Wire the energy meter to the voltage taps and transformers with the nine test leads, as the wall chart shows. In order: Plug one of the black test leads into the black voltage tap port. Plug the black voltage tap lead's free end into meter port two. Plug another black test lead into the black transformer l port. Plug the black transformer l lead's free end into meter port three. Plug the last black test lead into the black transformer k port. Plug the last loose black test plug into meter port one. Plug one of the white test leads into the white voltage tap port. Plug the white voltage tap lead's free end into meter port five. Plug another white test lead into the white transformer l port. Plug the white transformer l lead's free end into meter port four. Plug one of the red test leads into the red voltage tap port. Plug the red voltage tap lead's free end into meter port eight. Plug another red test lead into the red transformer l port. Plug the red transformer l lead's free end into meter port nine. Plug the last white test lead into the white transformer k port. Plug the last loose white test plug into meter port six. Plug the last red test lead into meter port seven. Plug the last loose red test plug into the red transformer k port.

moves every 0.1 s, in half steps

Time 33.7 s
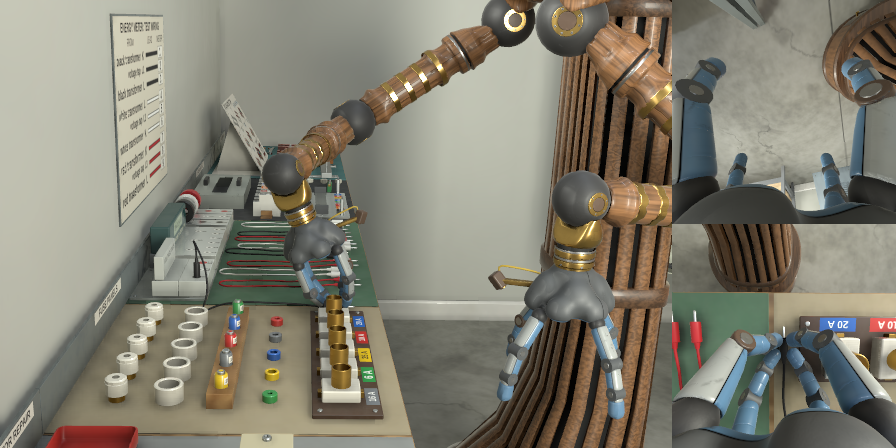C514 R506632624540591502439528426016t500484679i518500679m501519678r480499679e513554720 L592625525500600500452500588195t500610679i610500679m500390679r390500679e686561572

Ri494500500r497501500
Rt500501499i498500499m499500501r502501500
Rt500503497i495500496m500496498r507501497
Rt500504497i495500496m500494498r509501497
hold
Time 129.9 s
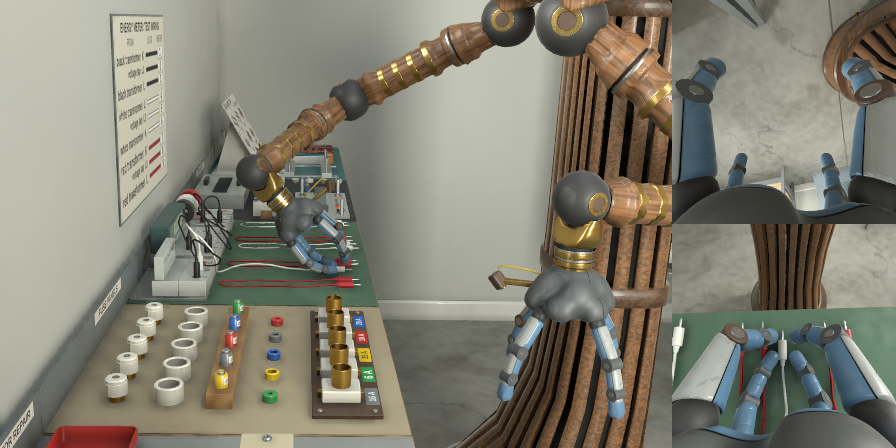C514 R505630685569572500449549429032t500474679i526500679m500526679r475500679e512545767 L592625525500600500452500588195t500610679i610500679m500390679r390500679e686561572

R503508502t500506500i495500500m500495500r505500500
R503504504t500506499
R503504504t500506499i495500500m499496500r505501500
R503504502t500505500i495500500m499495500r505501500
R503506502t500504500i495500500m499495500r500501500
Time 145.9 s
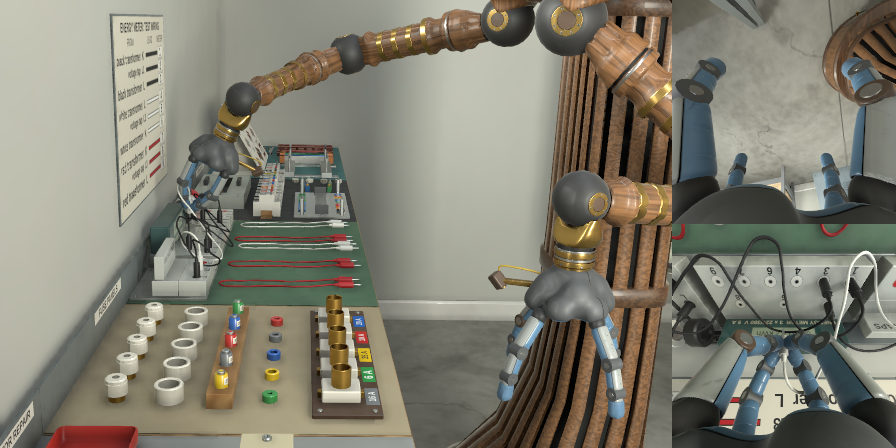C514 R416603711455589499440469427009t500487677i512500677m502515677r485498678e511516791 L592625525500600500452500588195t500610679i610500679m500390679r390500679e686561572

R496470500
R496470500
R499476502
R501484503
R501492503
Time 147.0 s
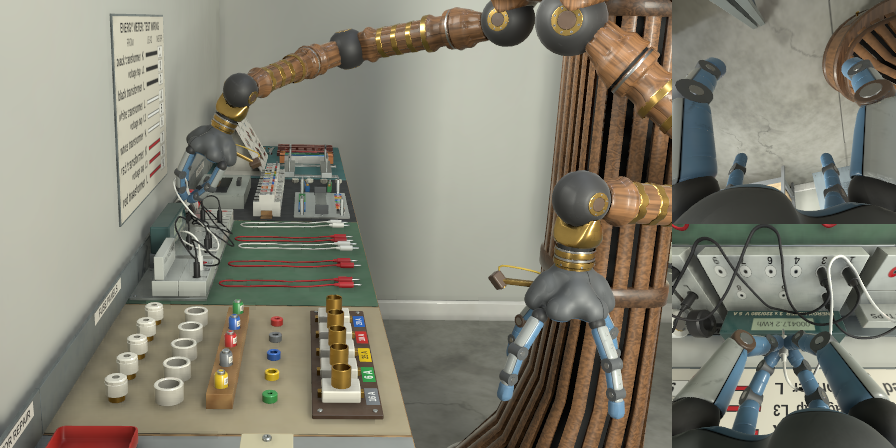C514 R415600711456590499440469427009t500487677i512500677m502515677r485498678e510513791 L592625525500600500452500588195t500610679i610500679m500390679r390500679e686561572

R503532502
R506534501e499516493
R508534502e499516493
R510532503e504518497
R512530502e504518497
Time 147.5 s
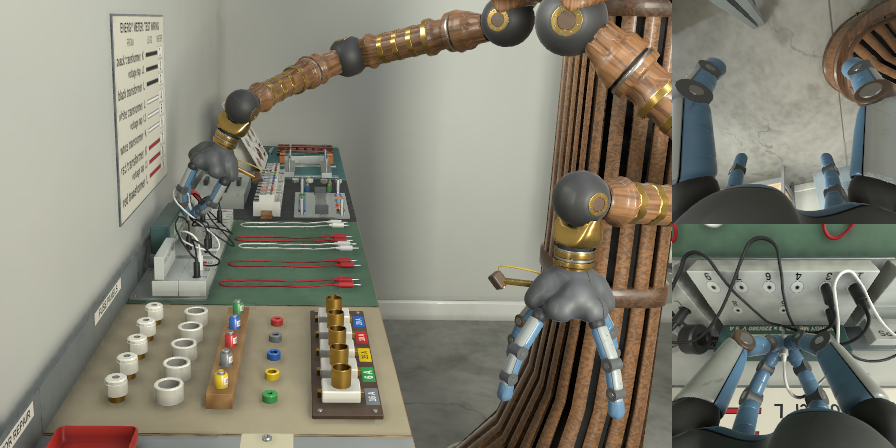C514 R416609711456590499439469427009t500487677i512500677m502515677r485498678e511518790 L592625525500600500452500588195t500610679i610500679m500390679r390500679e686561572

R512526502
R513520501
R511512501
R505506503
hold
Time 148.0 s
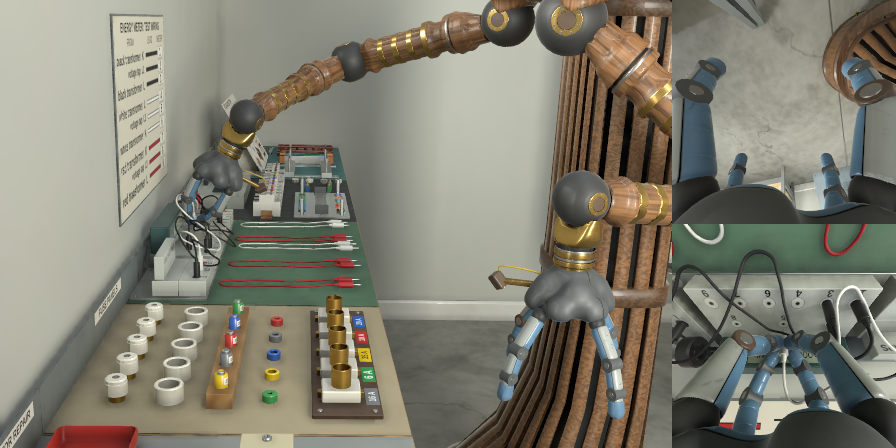C514 R418614711455589499440469427009t500487677i512500677m502515677r485498678e512521790 L592625525500600500452500588195t500610679i610500679m500390679r390500679e686561572

R502500501
hold
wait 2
R502502501
R502506501499502502500
R502510501
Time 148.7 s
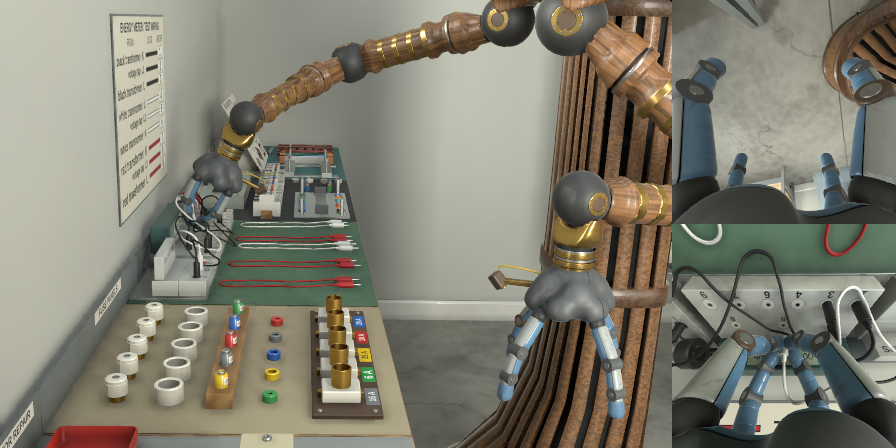C514 R418615711455589499439468427009t500487677i512500677m502515677r485498678e512522790 L592625525500600500452500588195t500610679i610500679m500390679r390500679e686561572

R502510501
R502510501
R503508502
R503504502t500511493i482500488m498480488r521502487
Rt500510494i483500490m498482489r520502489
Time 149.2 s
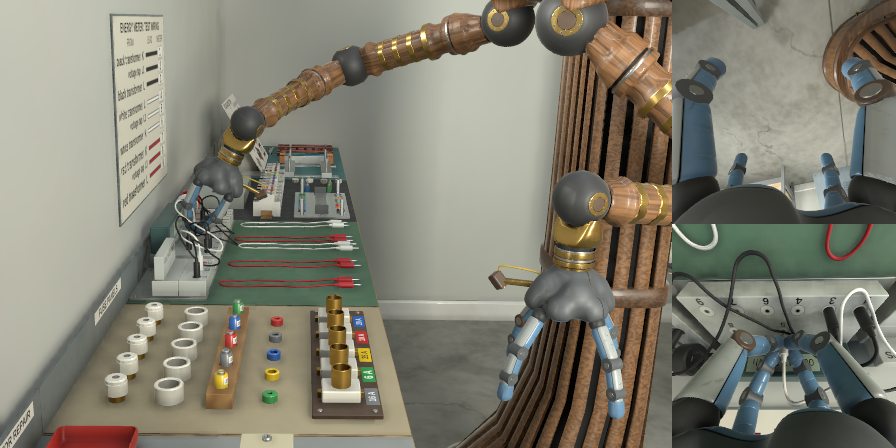C514 R418618711455589499439468427009t500487677i512500677m502515677r485498678e512524789 L592625525500600500452500588195t500610679i610500679m500390679r390500679e686561572

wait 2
R502502501
R502508501
R502512501t500511493i482500488m498480488r521502487
R502514501t500513492i479500486m498477486r524502485
R502516501t500515491i477500484m498475484r526502483
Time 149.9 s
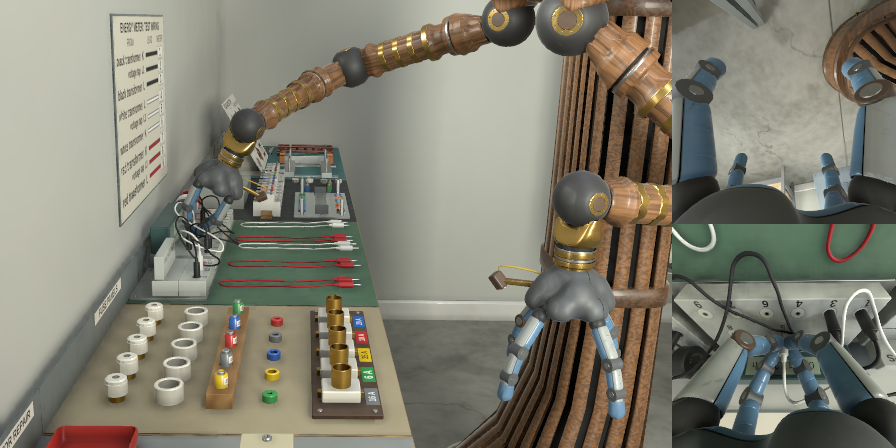C514 R418620711455589499439468427009t500487677i512500677m502515677r485498678e513525789 L592625525500600500452500588195t500610679i610500679m500390679r390500679e686561572

R502514501t500516490i476500483m498474483r527502482
R502516501
R502520501
R502520501
R502520501
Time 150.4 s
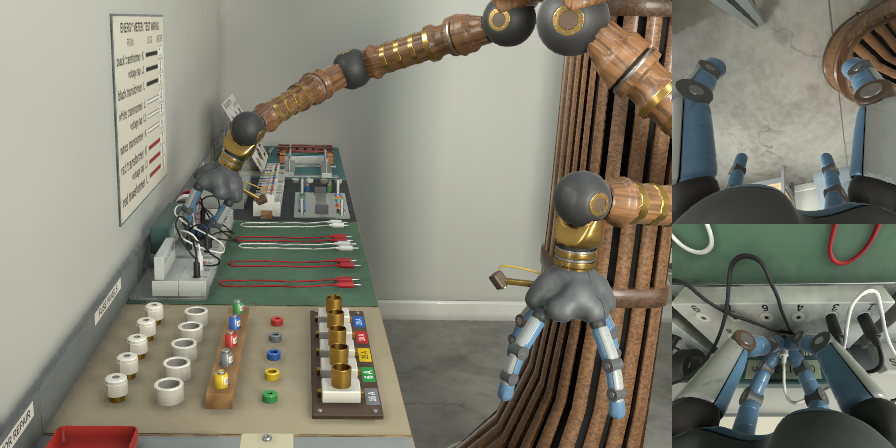C514 R418621711454589499439468427008t500487676i512500676m502515677r485498678e513527788 L592625525500600500452500588195t500610679i610500679m500390679r390500679e686561571

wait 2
R502508501t500515491i477500484r527502482
R502506501t500507494i486500490m498483489r518502488
Rt500494499i503500498m498500497r500502496
R503502499t500485502i516500502m498513501r488502500
R504496500t500484504i518500504m498515503r486502502
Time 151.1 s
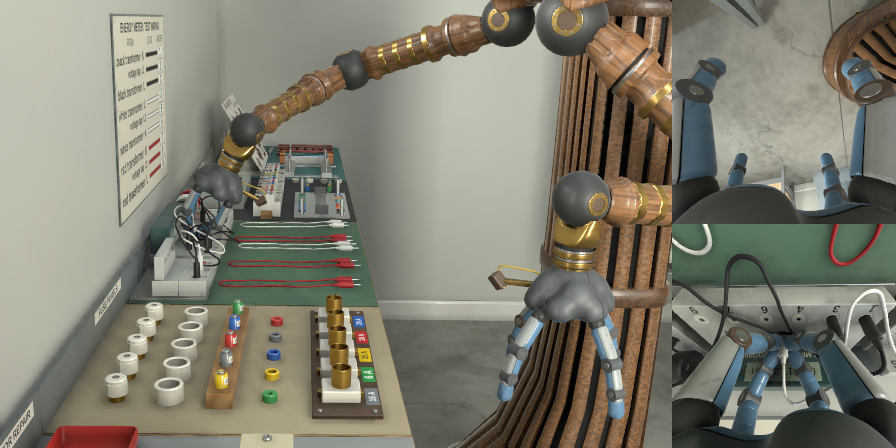C514 R418622711455589499439468427017t500481676i515500675m501518676r481498676e513527788 L592625525500600500452500588195t500610679i610500679m500390679r390500679e686561571

R506488501i518500505m499515503r486502503
R507478504t500493502i514500503m500506501r494501502
R506470506t500501500i502500501m500498500r502500500
R510456510t500509496i488500495m500488495r511500495e500472516
R521446521501500498500t500503500i497500500m500498500r502500500
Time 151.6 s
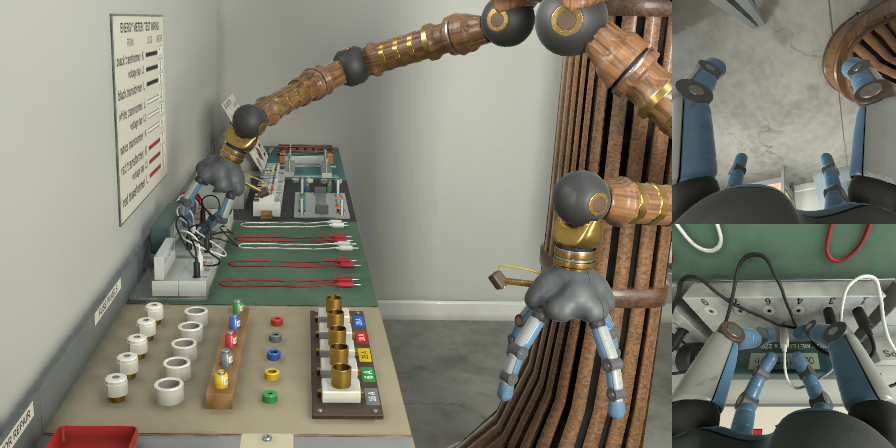C514 R420615711455589499439468427033t500473678i529500678m500526678r473500678e513523791 L592625525500600500452500588195t500610679i610500679m500390679r390500679e686561572

R539446540501498494500t500501500i498500499m500498500r502500500
R557458559501498489500t500510495i484500492m500484492r516500492
R566474571502498480500t500500501i500500501m500500501r500500501e533466560
R572490576501498473500t500504498i494500497m500494497r506500497e531466551
R571498578503498470500t500494503i508500505m500510505r491500505e533472548
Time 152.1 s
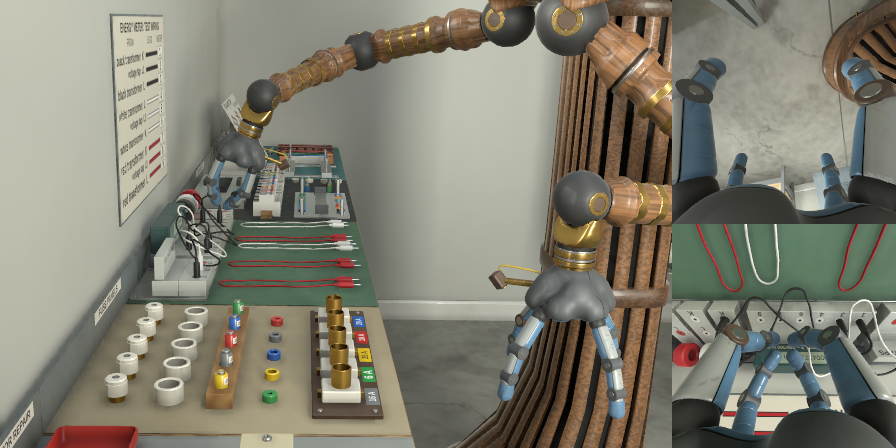C514 R435606727467594499437477426021t500478677i521500676m500519676r480500676e521514806 L592625525500600500452500588195t500610679i610500679m500390679r390500679e686561572

R571502578501498469500t500496502e533478543
R571506578501496469500
R572508576503496470500
R572510576504498468500
R572512576502498467500e525488525
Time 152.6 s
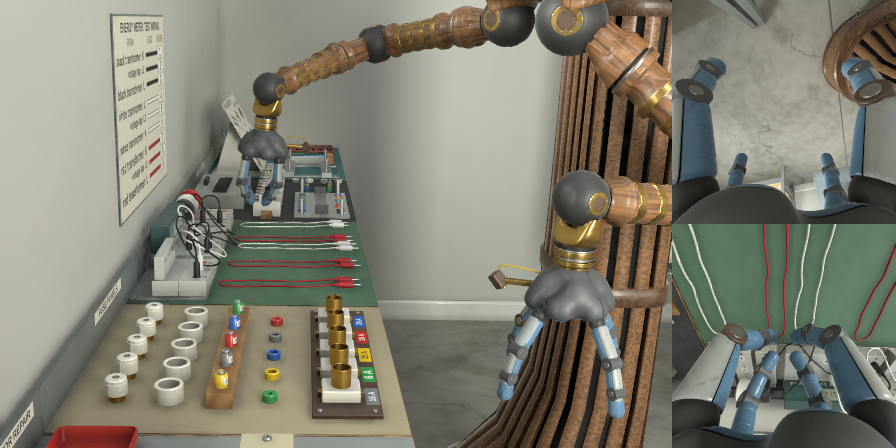C514 R453607746491600501435494424032t500474679i526500679m500526679r475500679e531510818 L592625525500600500452500588195t500610679i610500679m500390679r390500679e686561572

R570514575501496469500
R569514577503496470500
R569518577504498468500
R570522575504498468500
R569524573503498470500e517504511
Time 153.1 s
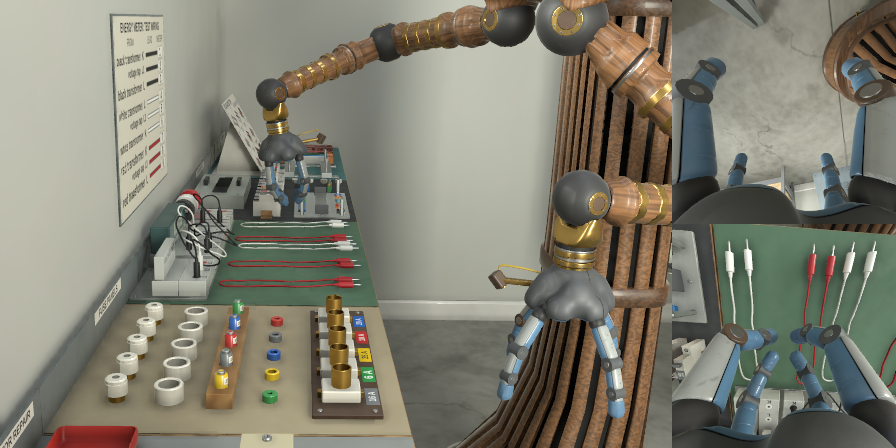C514 R475612769522598503439516422032t500474679i526500679m500526679r475500679e539509825 L592625525500600500452500588195t500610679i610500679m500390679r390500679e686561572

R564526570502498471500e515502510
R557526561502498480500
R548522549502498488500
R536516534
R524512522
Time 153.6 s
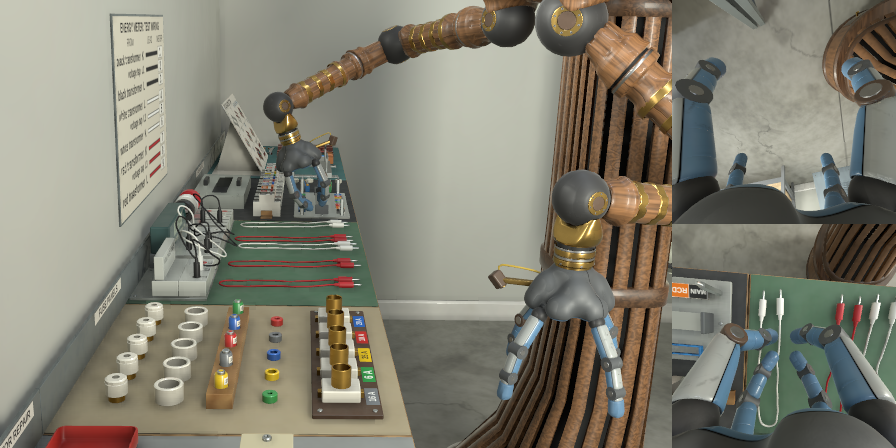C514 R490618784537593505444526422032t500474679i526500679m500526679r475500679e546510829 L592625526500600500452500588195t500610679i610500679m500390679r390500679e686561571

R514504512501500498500
R505500503
hold
hold
hold
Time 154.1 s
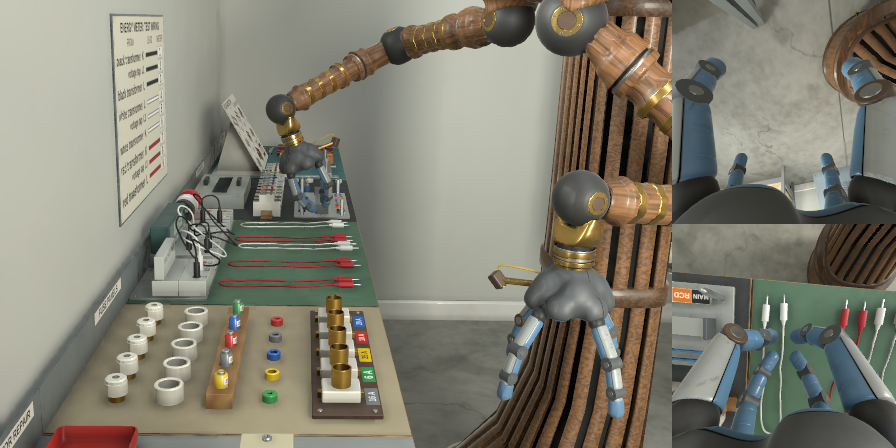C514 R491619785537593505444527422032t500474679i526500679m500526679r475500679e547511829 L592625526500600500452500588195t500610679i610500679m500390679r390500679e686561571

hold
hold
hold
R502498497
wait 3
R511498501499498497500
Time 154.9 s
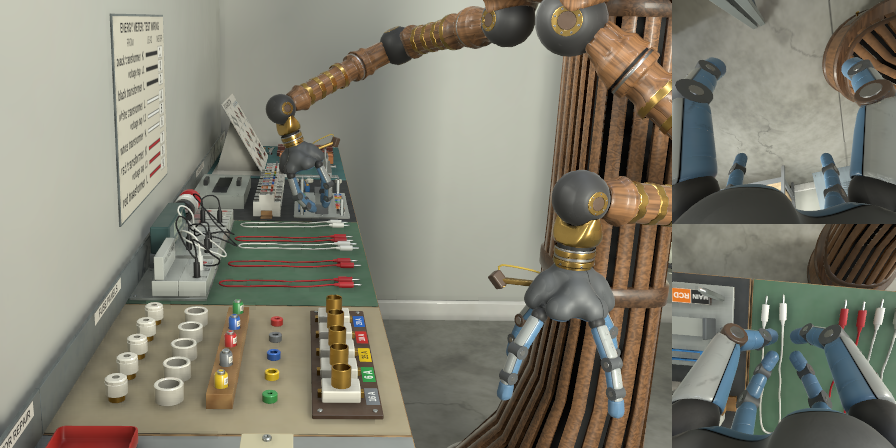C514 R491619785538592505444527422032t500474679i526500679m500526679r475500679e547511829 L592625525500600500452500588195t500610679i610500679m500390679r390500679e686561571

R520498502501498494500
R524498502502496488500
R525500500503494483500
R527502501504492480500e469502478
R530504503505490475500e463504472
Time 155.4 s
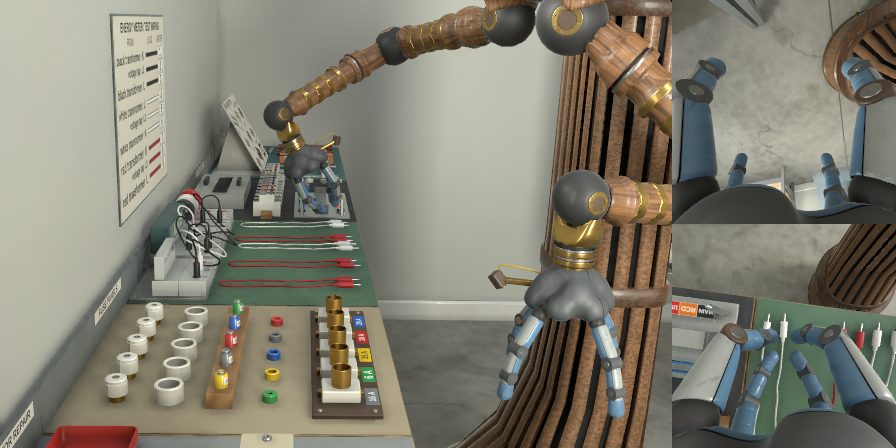C514 R499619786551586510453537419032t500474679i526500679m500526679r475500679e543511827 L592625526500600500452500588195t500610679i610500679m500390679r390500679e686561571

R531506501506488473500e462512470
R531514501506488473500e461520467
R527526501505492478500e467526468
R521536500504494484500
R513540498502496492500
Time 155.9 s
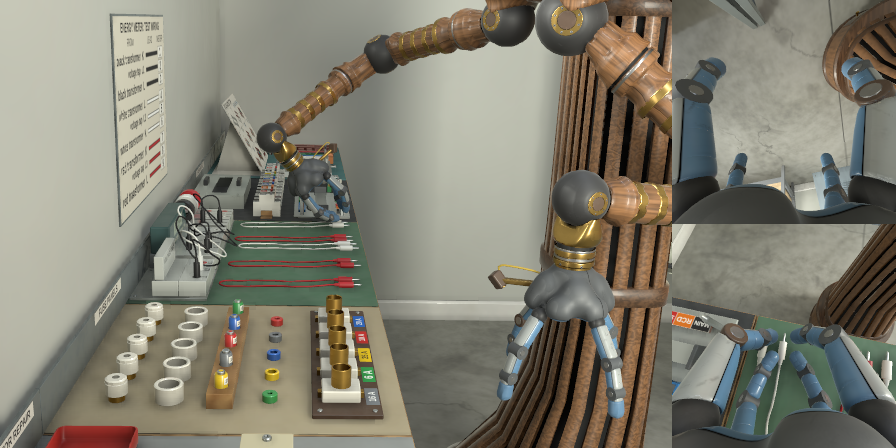C514 R506626786566573518469548418032t500474679i526500679m500526679r475500679e535517819 L592625525500600500452500588195t500610679i610500679m500390679r390500679e686561571

R506536501
R503528502
R502516501t500503500i497500500m500497500r503500500
R503508499t500505500i495500500m500495500r505500500
R502506501t500505500i495500500m499495500
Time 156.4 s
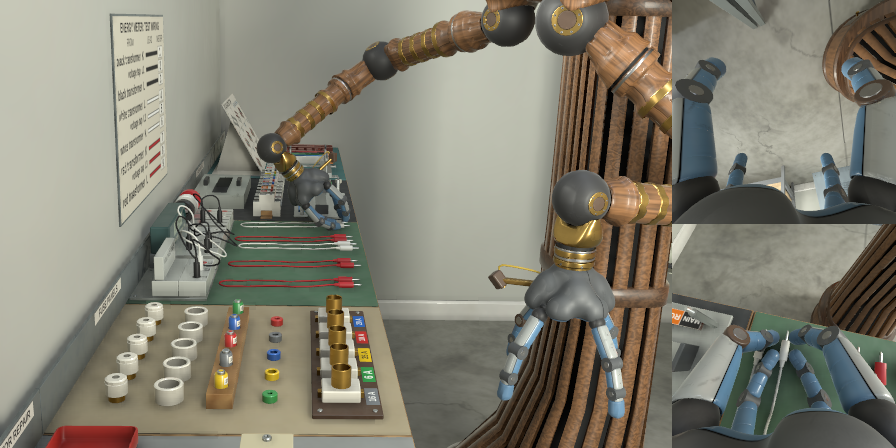C514 R506631786566573518469548418025t500478679i523500679m501522679r478499679e534522817 L592625525500600500452500588195t500610679i610500679m500390679r390500679e686561572

Rt500505500i494500500m499495500r505501500
R503504502t500505500i494500500m498498500r504501500
R505504503t500505500i494500500m498501500r505501500
R504506505t500505500i494500500r505502500
Rt500505500i495500500r505502500
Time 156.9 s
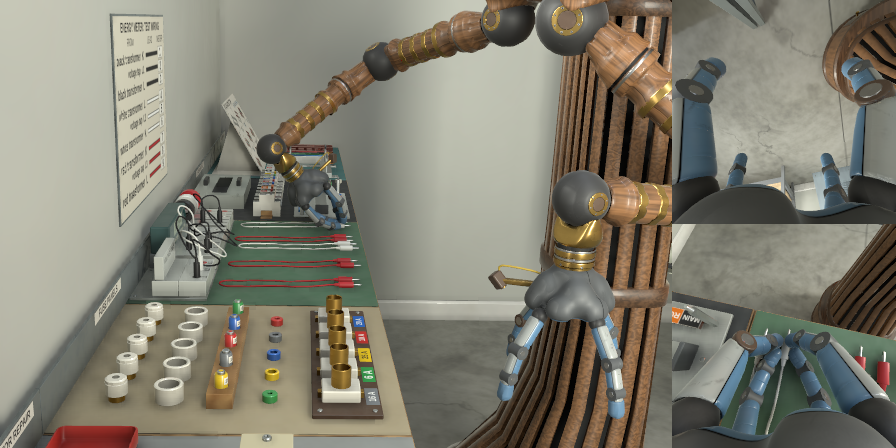C514 R505632787565573518469548418015t500485679i515500680m503520678r483498679e534522817 L592625525500600500452500588195t500610679i610500679m500390679r390500679e686561572

Rt500501499i497500498m497499500r502502499
Rt500503497i494500496m496495498r505502496
R506502501t500503497i494500495m496493497r507502495
R505494503r507502496
R503486502t500501500i498499499m496497499r504502498
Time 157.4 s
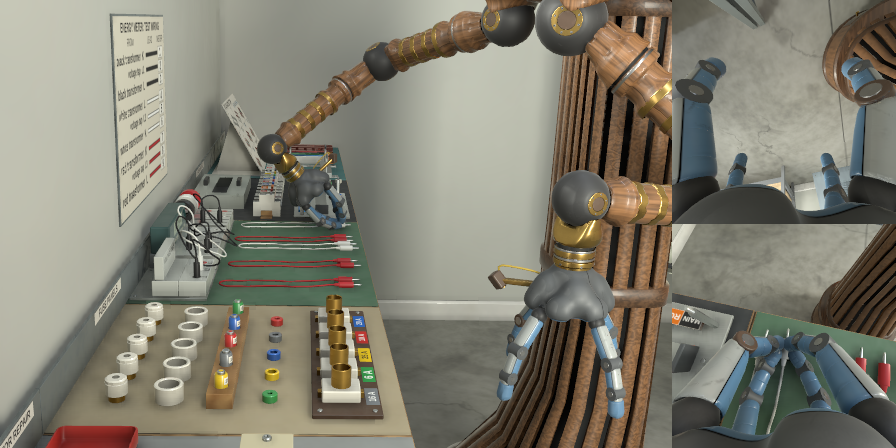C514 R506632787566573518469548418011t500488677i511501677m504518678r485497678e535522817 L592625525500600500452500588195t500610679i610500679m500390679r390500679e686561571

R501480503500506500500i499499500
R501476507500512500500e504486509
R499474513500518500500e509488512
R498476520500522500500e515490515
R498482524500522500500
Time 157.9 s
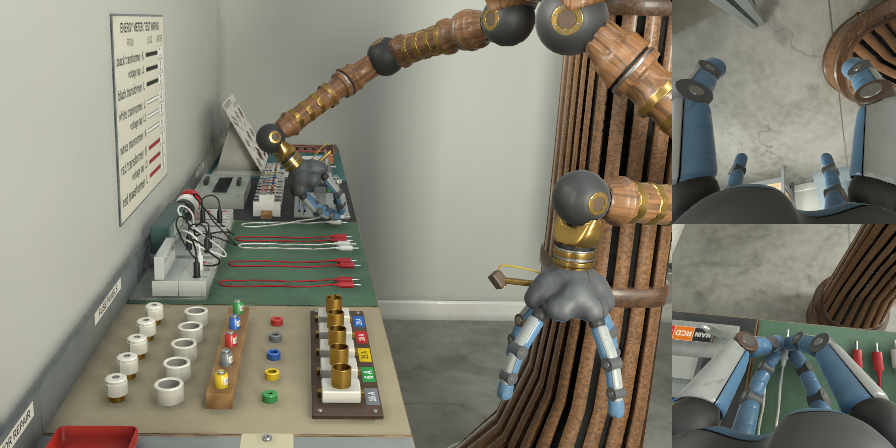C514 R505626790567573508457548424012t500488678i511501677m503519678r485497678e538519821 L592625525500600500452500588195t500610679i610500679m500390679r390500679e686561572

R499490527500522500500
R499502527500518500500
R499510522498512499500
R499512513
R500512504
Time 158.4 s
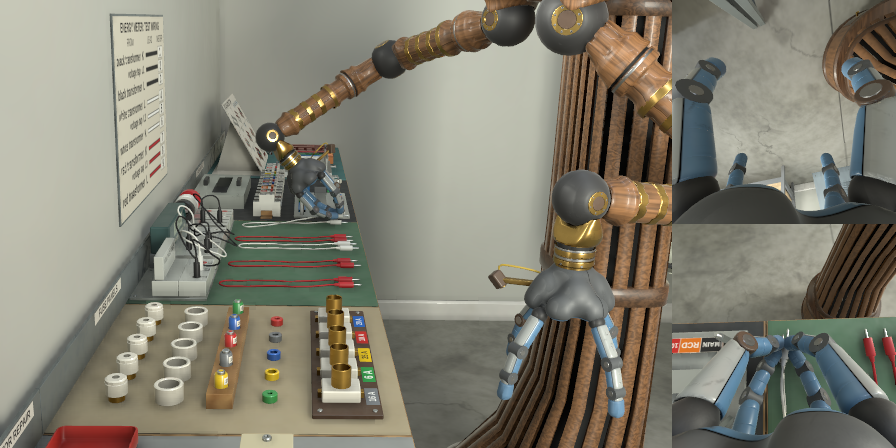C514 R505627796568573500449548429012t500488678i511501677m503519678r485498678e541520823 L592625526500600500452500588195t500610679i610500679m500390679r390500679e686561572

hold
R503502499
hold
hold
hold
R500498500
